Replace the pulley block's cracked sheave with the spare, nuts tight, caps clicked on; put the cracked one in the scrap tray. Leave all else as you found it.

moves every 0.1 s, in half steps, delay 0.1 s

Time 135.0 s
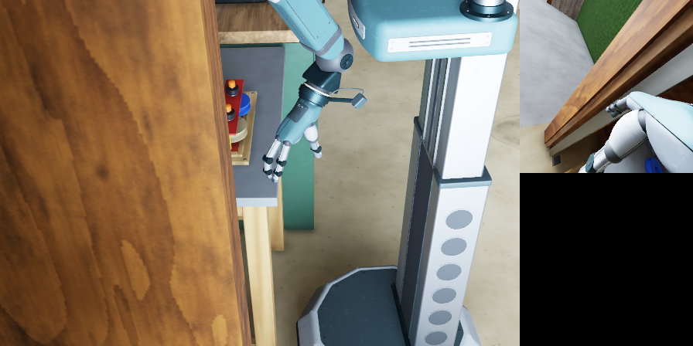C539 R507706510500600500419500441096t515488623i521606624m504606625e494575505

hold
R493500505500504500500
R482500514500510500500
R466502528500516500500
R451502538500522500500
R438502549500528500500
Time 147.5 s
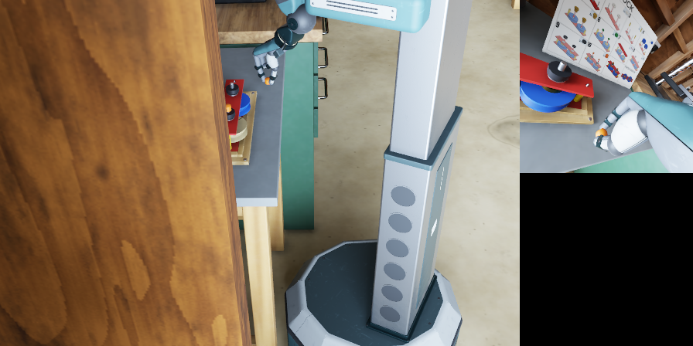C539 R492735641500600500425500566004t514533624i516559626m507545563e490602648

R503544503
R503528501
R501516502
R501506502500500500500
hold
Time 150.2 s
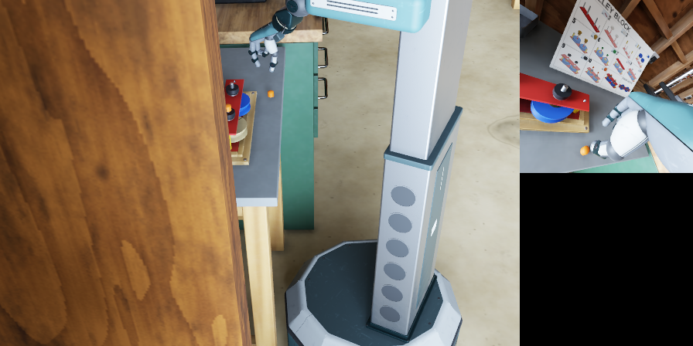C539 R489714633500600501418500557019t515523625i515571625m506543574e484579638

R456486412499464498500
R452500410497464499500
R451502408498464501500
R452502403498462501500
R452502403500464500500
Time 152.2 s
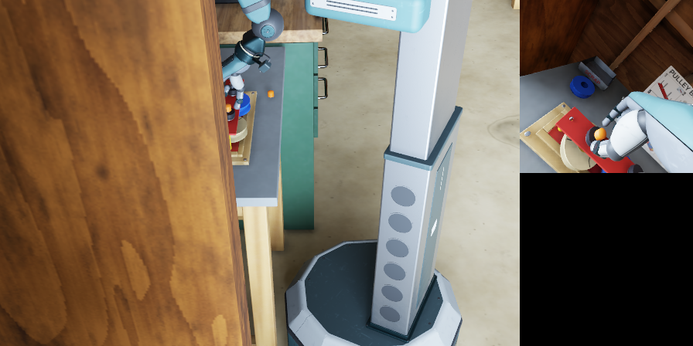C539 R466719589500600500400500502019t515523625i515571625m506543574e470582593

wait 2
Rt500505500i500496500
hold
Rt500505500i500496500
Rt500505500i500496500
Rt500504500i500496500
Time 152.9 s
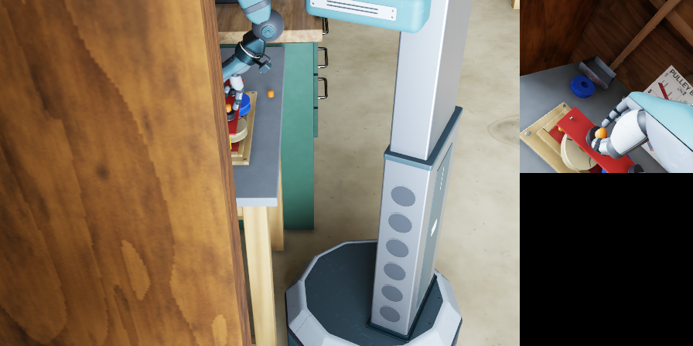C539 R466719589500600500400500502012t516528625i516567625m506543574e470582593

Rt500504500i500496500
Rt499500500i500496500
Ri500496500
Ri500495500
Rt500502499i500499499
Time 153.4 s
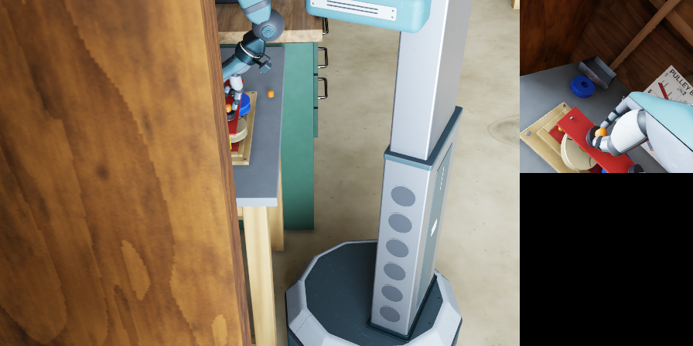C539 R466719589500600500400500502007t515530625i516561626m506543574e470582593

Rt501509498i501494498m500500499
Rt501514496i501490496m500500497
Rt501514496i502488496
R498496501i502488496m500500497
R498492501t501513496i502488496m500500497
R498490501t501515495i502487495m500500497
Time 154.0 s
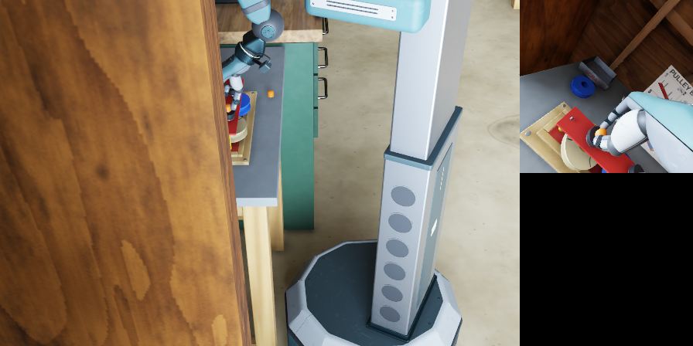C539 R466719589500600500400500502005t516532624i516560625m506544570e470581593

R500488500t501517495i502485495m500500497
R500484500t501518494i502484494m500500497
R502480499500498500500m500500497
R507474495m500500497
R514476487500494500500
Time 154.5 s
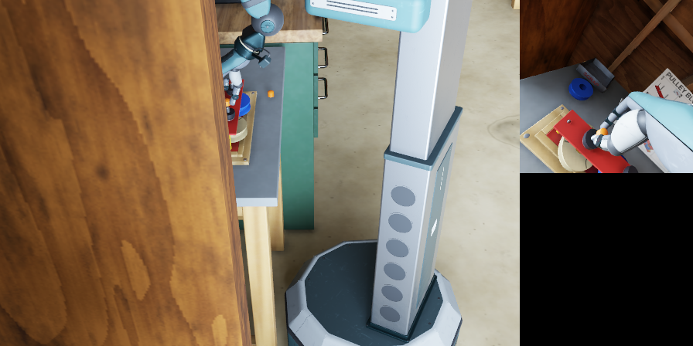C539 R467714589500600500400500501003t515533624i516559625m506544566e472576593

R522484475500490500500m500500497
R533494462500486500500
R548500444500480500500
R558504432500474500500
R564520427500470500500
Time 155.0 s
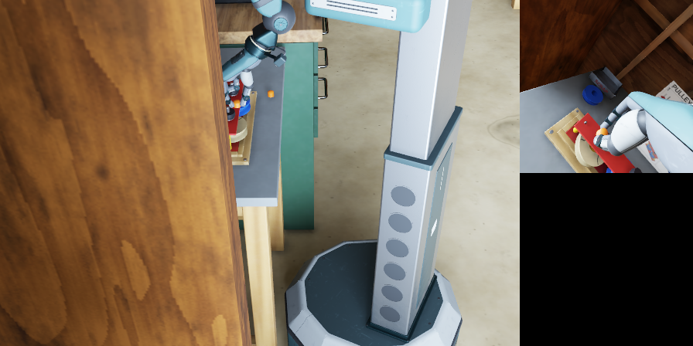C539 R477712578500600500401500486003t515533624i516560625m506544563e472578581

R561540430500470500500
R548568444499476498500
R533586462497484499500
R521592473498490501500
R516588482500492500500
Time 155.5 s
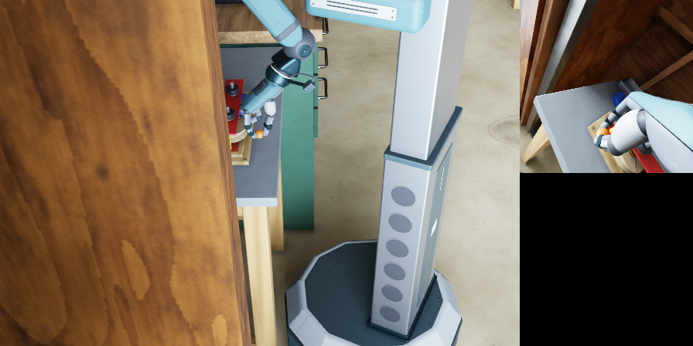C539 R487730565500600500405500468003t515533624i516560625m506544563e473600564

R510570489500494500500
R506550493
R501532497
R500518500
R500508500
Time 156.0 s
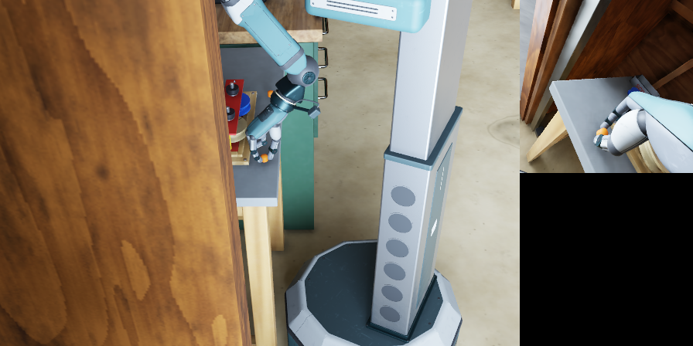C539 R489742564500600500406500465003t515533624i516560625m506544563e475612563

hold
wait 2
Rt500509497i501492497
Rt499500500i500499500
Rt500498500i500502500
Rt501496500i500504500
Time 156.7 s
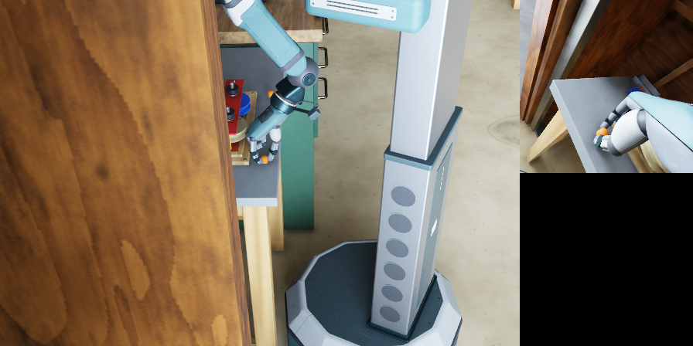C539 R489743564500600500406500465005t515532624i516561625m506544563e475612562

Rt501492500i500509500m500500502
Rt500492500i499509500m500499507
Rt500495500i500505500m500499505
Rm500500506
Rm500500502
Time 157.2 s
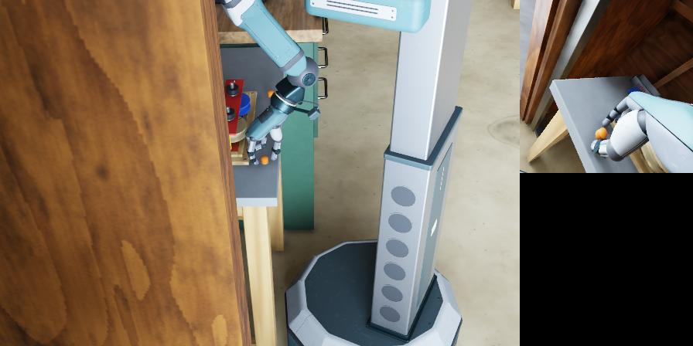C539 R489743564500600500406500465018t515524624i515570625m506543568e475612562

Rm500500502
Rm500500502
hold
Rm500500502
R501488502t500494500i499506500m500500502
R501468502
R495442504500502500500m500501501
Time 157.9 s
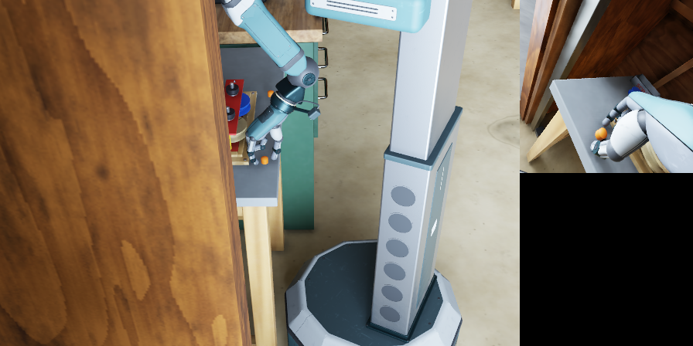C539 R489741564500600500406500465023t515520624i515574625m506543573e474610563

R490418511500506500500m500501501
R482404519500510500500
R478396525497516499500
R476410530495522498500
R473438533491530495500
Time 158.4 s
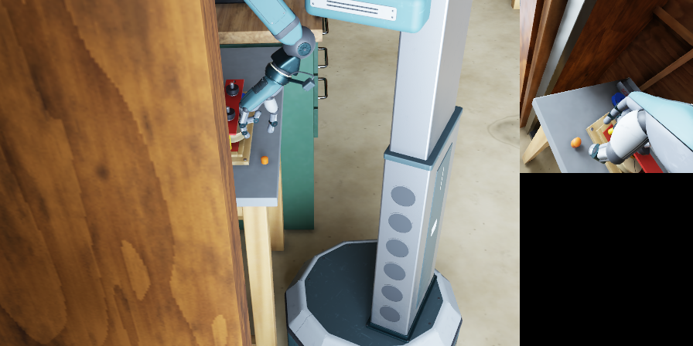C539 R485718568500600499404500474028t515518624i515576625m506544574e473585570

R471466534487536495500
R473484533485538496500
R476494534486538497500
R476498534484536498500
R476500534484536498500
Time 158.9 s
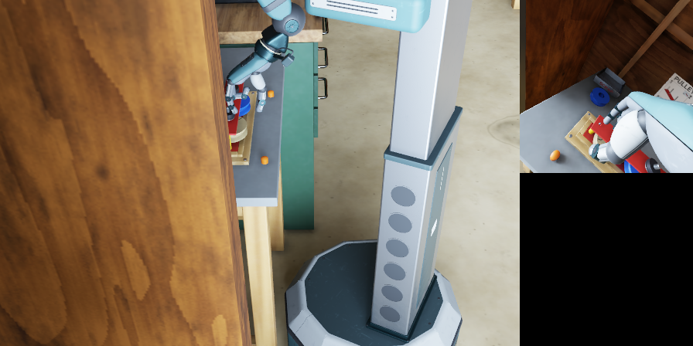C539 R478711576502599486400502505028t515517624i515576625m506544574e472578582

R476502534485536500500
R476502534483536501500
R478502534484536503500
R478502534482536503500
R478504534483536505500
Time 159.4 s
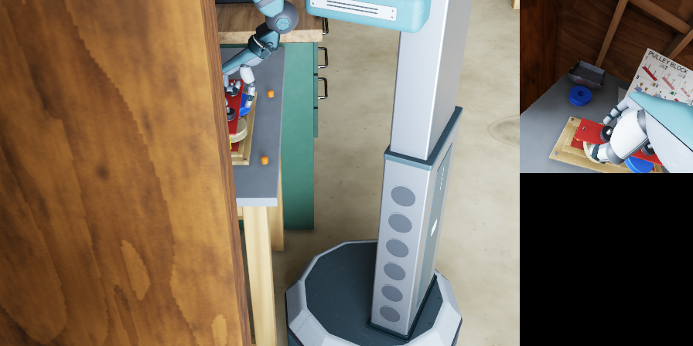C539 R472712583494596471407505536028t515517624i515576625m506544574e471579591

R479508533482534508500
R484514529482534510500
R490524522481532511500
R496534515480530515500
R501536508483524516500
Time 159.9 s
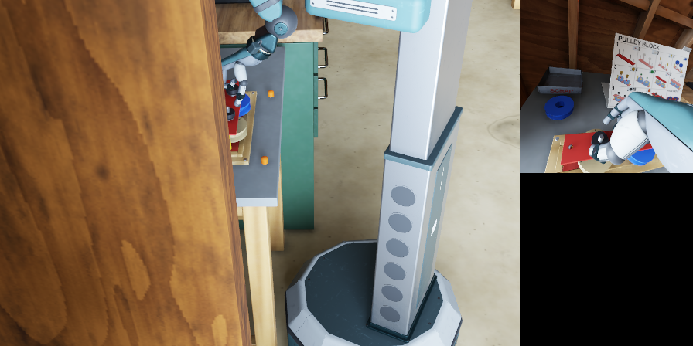C539 R467715589476588459421507561028t515517624i515576625m506544574e469589598

R503532503486518513500
R503528503491512508500
R503528501
R501522502
hold
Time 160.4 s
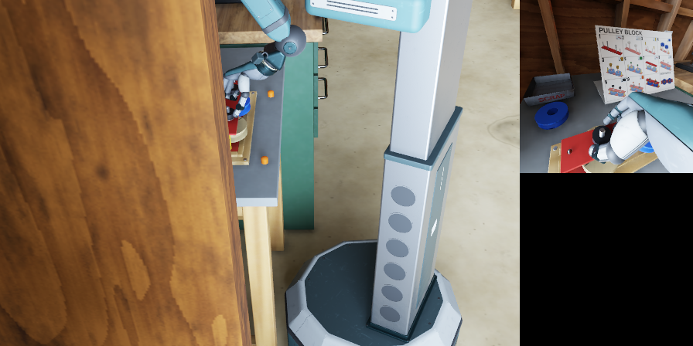C539 R467723590464582455428507569028t515517624i515576625m506544574e469602599

hold
R500500500500500500500
R500500500
Rt500505500i500495500
hold
Rt500505500
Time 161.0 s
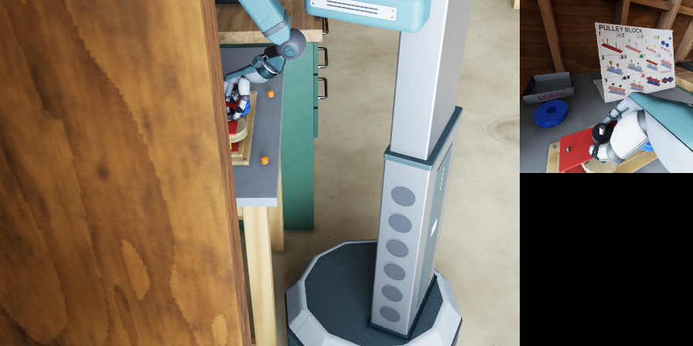C539 R467724590464582455428507569023t515521624i515573625m506544574e469602599

Rt500504500i500496500
Rt500499500i500496500
Ri500496500
Rt500505499
Rt501513498i502490498m500500497
Ri502489498
Ri501490497m500500497
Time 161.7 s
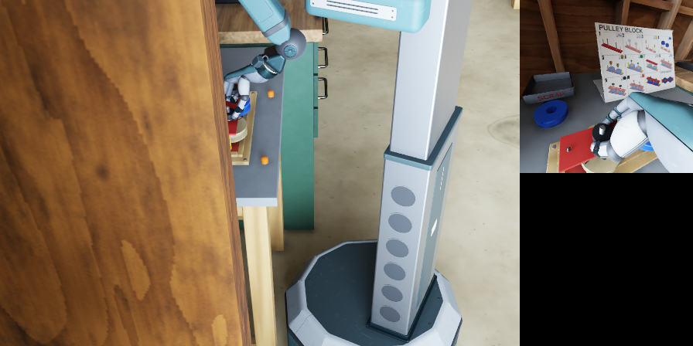C539 R467724590464582455428507569018t515524624i516569625m506544572e469602599

R497498499512486493500t501512498i501488497m500500497
R492496497531462476500t501513497m500500497
R489494494547442467500i502487497m500500497
R490494491551430471500t500514497i502486497m500500497
R492496491550424479500t499516496i502485496m500500497
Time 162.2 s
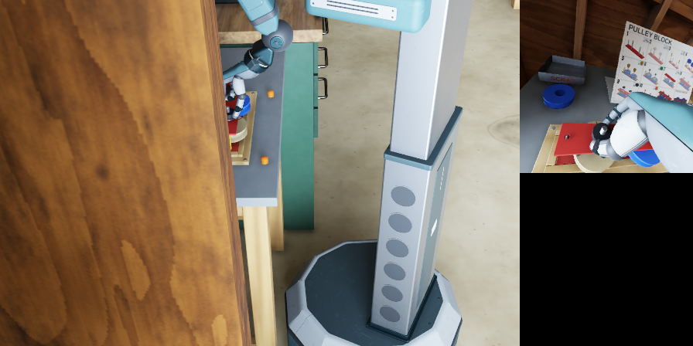C539 R467724590494596473409506541017t517524624i516568625m506544567e469589597

R493498490548422486500t499519495i502483495m500500497
R498498490547420493500t499521494i502481494m500500497
R500500489548418501500m500501498
R500500491538436503500m500501498
R500500496519468503500
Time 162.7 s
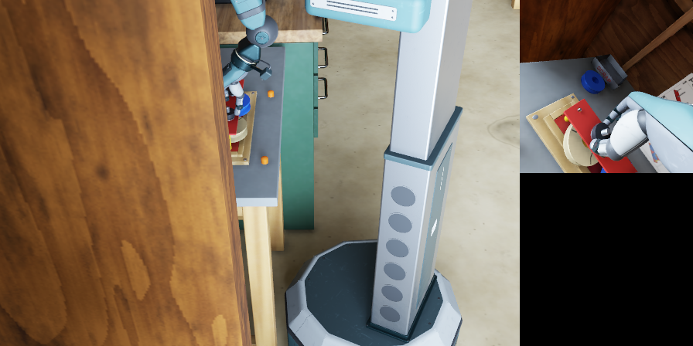C539 R466724589503599515403507478016t517525624i515567625m506545563e470584591

hold
R500500500500498500500
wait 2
Rt499510498i502490498
Rt501500500i500499500
Rt500498500i500502500
Rt500496500i500504500
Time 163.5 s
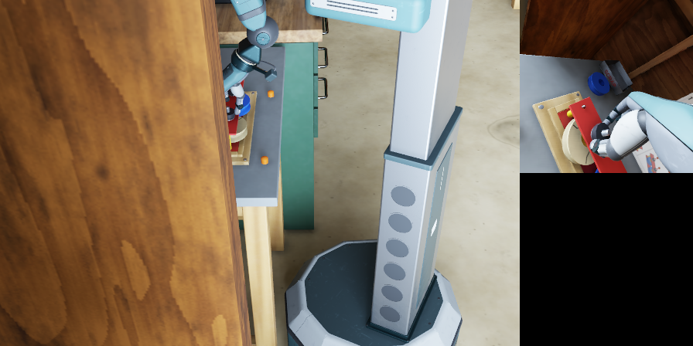C539 R466724589502598518404507474019t518523625i515568625m506545563e470584590

Rt499494500i500507500m500499503
Rt498495500m500499507
Rm500498507
Rt499499500m500500506
R500500500497506499500m500500505
